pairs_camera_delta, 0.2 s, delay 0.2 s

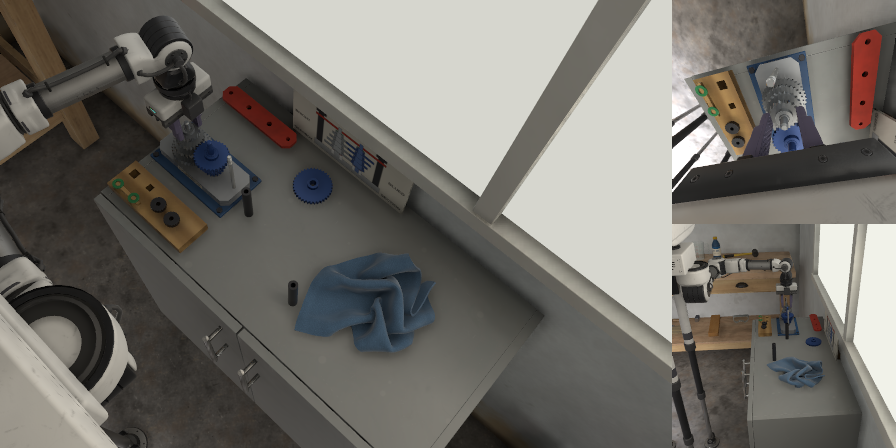R -279 -183 1139, -7 43 90, 67 -65 36, 34. Base. Camera 1081, 7 -44 -90

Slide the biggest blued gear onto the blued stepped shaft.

position x=+16 y=-15 z=-36
